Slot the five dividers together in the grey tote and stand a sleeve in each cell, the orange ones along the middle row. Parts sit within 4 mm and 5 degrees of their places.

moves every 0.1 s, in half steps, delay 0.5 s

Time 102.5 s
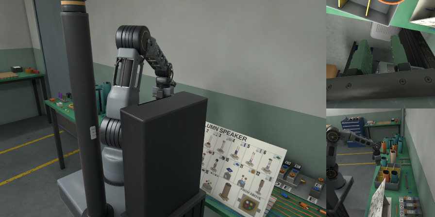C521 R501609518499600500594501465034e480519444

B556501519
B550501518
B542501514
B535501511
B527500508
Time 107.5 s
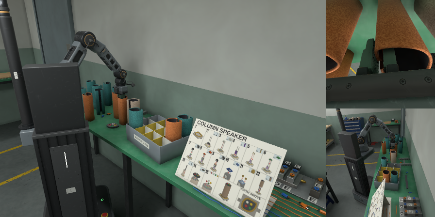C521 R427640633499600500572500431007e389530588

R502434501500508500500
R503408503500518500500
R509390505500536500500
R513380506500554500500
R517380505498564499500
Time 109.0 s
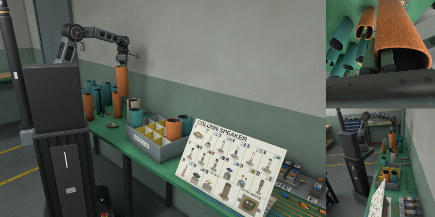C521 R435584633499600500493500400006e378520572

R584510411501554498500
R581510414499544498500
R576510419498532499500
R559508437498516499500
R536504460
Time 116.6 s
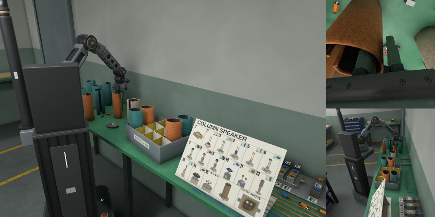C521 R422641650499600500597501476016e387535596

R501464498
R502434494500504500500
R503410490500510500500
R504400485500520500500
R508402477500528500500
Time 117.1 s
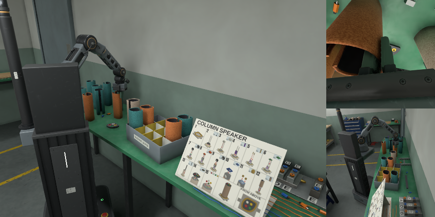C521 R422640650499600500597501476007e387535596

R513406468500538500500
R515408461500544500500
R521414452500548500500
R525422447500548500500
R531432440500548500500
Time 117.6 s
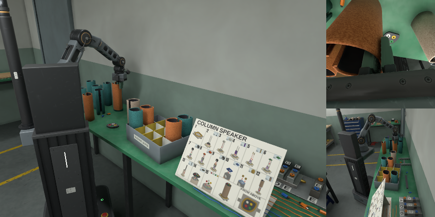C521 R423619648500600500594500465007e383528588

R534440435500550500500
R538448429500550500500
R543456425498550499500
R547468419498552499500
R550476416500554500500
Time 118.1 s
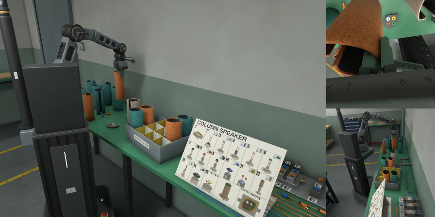C521 R429595635500600500570501429007e377520574

R552484415500556500500
R556488416500556500500
R561496413498560499500
R567502406498564499500
R570504403500568500500
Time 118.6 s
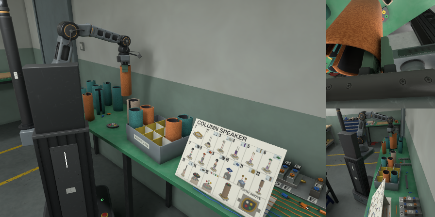C521 R441583614499600500528500404007e374517565

R574506404500568500500
R577508407498558499500
R579508408499546498500
R579508409501532498500
R573506414500518500500
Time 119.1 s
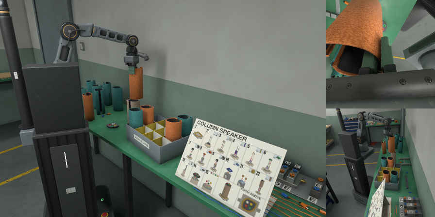C521 R458582589499600500470500405007e379517560

R557506435
R538504461
R517502482
hold
hold
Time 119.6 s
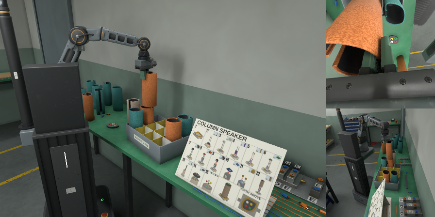C521 R479583564499600501431500427007e393523556

hold
hold
R502522501
R502550501
R502586501
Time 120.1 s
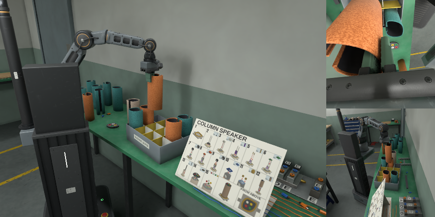C521 R486584556499600500431500428007e401527553

R500612500501500498500
R500614500
R500602500
R500600500500498500500
R500604500
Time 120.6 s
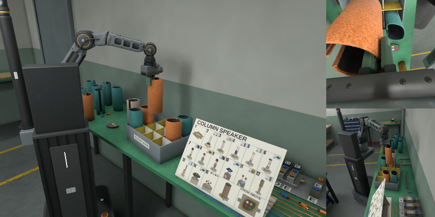C521 R486592556499600500431500428007e402528553

R500602500
R498590499
R498558499
R500528500500500500513
R500508500
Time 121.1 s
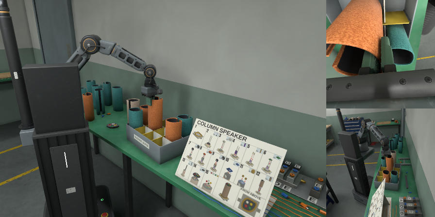C521 R486622556500600500431500428007e409533553

hold
hold
hold
hold
hold
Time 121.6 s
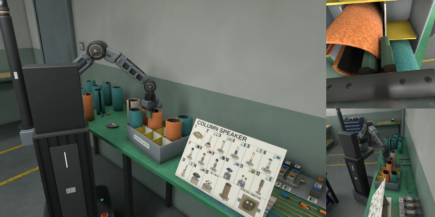C521 R486639556500600500431500428007e416540553

hold
R500478500
R499456502500500500514
R495438505
R487430509
R467436524500498500500
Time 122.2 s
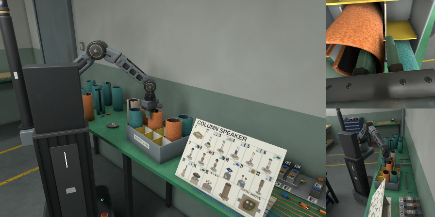C521 R486640556500600500431500428020e416540553

R445450543500494500500
R421462561500488500500
R405470574500480500500
R398476578500472500500
R397484575499464502500
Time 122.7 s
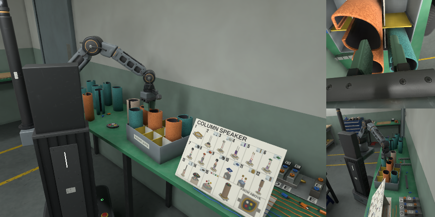C521 R484625557500600500431500427034e411535553

R395490575501458502500
R391492574501454502500
R389494571500450500500
R388496569500450500500
R389498565501452502500
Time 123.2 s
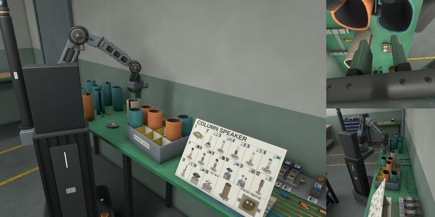C521 R460616576501600500446500416034e391522558

R386500562501450502500
R384502560501450502500
R381502557499450502500
R380502552499450502500
R377502547501450502500
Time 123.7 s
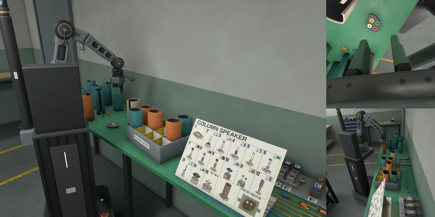C521 R429614595501600500487500401034e371516559

R376502543501452502500
R375502539501452502500
R373502534501450502500
R372502529499450502500
R371502525499450502500
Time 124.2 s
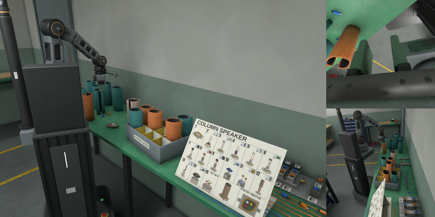C521 R397614610500600500534500406034e359514554

R370502521501450502500
R369502516501450502500
R368502514499452502500
R368502514499454502500
R369502510499456502500
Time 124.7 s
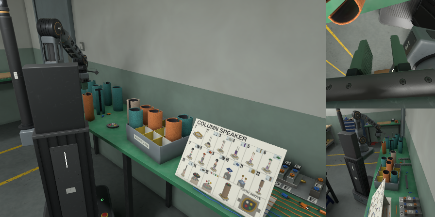C521 R362615618500600499572499431034e358514550

R368502505501462502500
R367504503501470502500
R370504504499478502500
R377502504499486502500
R404502501499494502500
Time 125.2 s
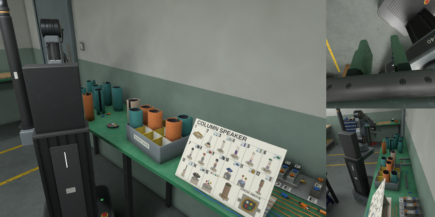C521 R327615622500600499595499470034e355514558

R436502499
R466500501
hold
hold
hold
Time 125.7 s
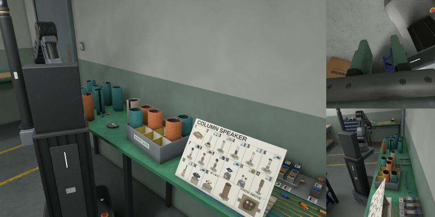C521 R293616622500600500600500491034e342518570

hold
hold
B501500494
B501500485
B502500473
R502500500 B503500462
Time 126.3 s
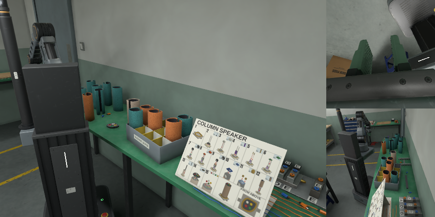C521 R287616622500600499600500491034e337520572

B505500453
R502500502 B505500445
B506500438
B506500432
B506500427
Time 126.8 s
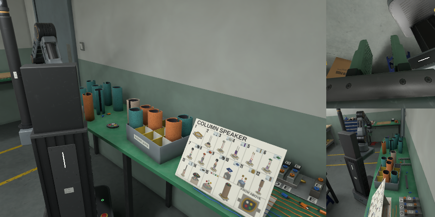C521 R291616627500600500599500486034e339520574

B507499423
R502500500 B507499421
B507499422
B507499424
B507499427
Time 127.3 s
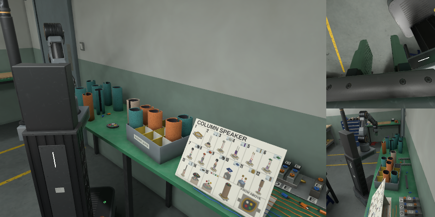C521 R313616644499600500593500464034e346520581

B507500431
B506500437
B505500444
B504500453
R498500501 B503500462
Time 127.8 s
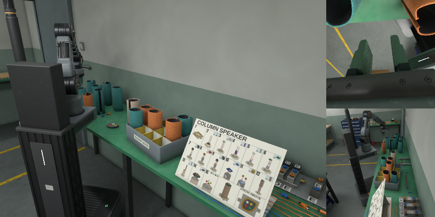C521 R346616658499600500578500438034e359520588

B502500473
R497500499 B502500483
R497500499 B501500493
hold
hold
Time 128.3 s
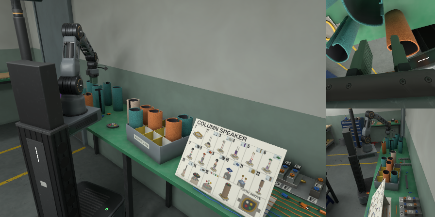C521 R372616662499600500563500422034e370520590

hold
hold
E508500
E530500
E561500
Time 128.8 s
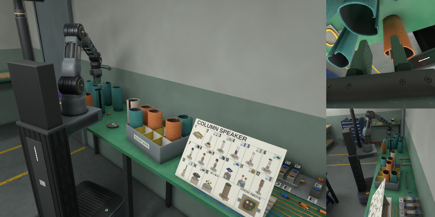C521 R377616662499600500560500420034e373520591

E595500
E621500
E636500
E636500
E623500
E597500
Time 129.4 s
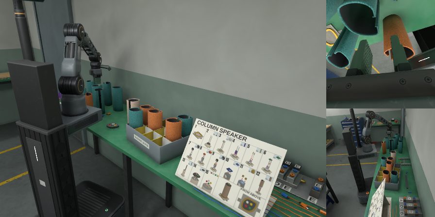C521 R377616662499600500560500420034e372520591

E561500
hold
hold
hold
hold
